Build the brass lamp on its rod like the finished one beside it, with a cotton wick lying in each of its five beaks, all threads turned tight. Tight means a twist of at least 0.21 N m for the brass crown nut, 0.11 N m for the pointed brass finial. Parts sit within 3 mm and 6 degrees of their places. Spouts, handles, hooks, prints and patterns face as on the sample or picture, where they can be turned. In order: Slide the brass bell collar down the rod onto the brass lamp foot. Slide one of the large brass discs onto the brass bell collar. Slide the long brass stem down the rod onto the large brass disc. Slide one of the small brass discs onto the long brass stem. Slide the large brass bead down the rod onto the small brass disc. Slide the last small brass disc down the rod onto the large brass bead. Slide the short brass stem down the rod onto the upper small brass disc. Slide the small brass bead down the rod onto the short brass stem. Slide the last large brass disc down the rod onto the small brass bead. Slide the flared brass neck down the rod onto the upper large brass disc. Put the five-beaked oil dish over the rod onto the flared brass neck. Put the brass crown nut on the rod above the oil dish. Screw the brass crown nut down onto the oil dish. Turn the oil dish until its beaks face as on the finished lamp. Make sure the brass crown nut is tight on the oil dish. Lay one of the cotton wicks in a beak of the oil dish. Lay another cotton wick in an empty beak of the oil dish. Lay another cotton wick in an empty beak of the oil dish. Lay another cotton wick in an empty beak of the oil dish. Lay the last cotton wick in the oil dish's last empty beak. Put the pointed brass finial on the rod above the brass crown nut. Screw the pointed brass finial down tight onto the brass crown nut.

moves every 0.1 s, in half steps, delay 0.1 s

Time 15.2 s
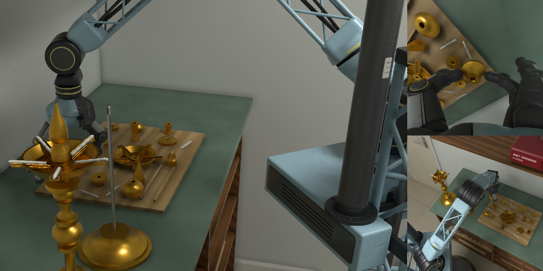C525 R428657555499600500416500445045t500462660i530595676m500530660r470595676e523516553

R566426447499496499500
R562422446499496499500
R552416444500494497500
R542412445500494497500
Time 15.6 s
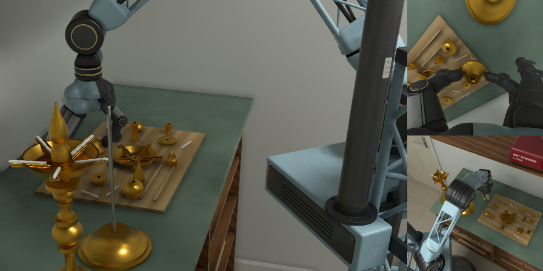C525 R442642545499600500419499442045t500462660i530595676m500530660r470595676e537501545

R531406445499494499500
R522404448499496499500
R512402449499496499500
R502402448499494499500
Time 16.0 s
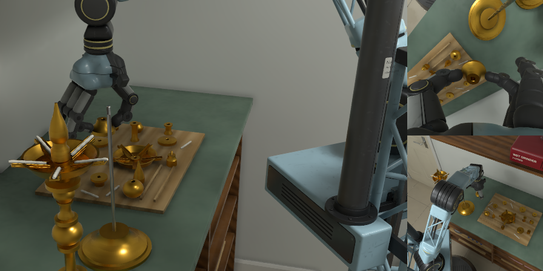C525 R448625535499600500421499439045t500462660i530595676m500530660r470595676e546494539

R492404452500494497500
R486410457500496497500
R482422464499496499500
R482434470
